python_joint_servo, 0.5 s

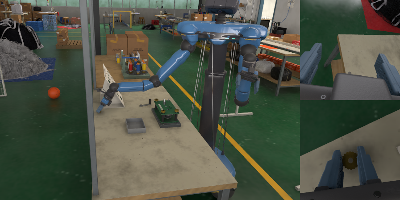R joints 54 38 54 -13 -61 -155, 452 -796 826, 14 -53 -83, -97 -25 0, 26. L joints 0 32 135 0 -109 18, 601 213 1189, 84 0 -54, 16 -95 25, 94. Torso joints 636. Base. Camera 2001 110 1621, -88 -28 -37, -32 95 3
right.servo_j([0.936, 0.671, 0.936, -0.230, -1.067, -2.706])
right.gripper.move(0.026)
left.servo_j([-0.006, 0.554, 2.349, -0.007, -1.904, 0.307])
left.gripper.move(0.094)
torso.move(0.636)
base.move(0.000, 0.000, 0.000)

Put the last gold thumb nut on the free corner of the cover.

right.servo_j([0.923, 0.452, 1.376, -0.135, -1.181, -2.551])
right.gripper.move(0.000)
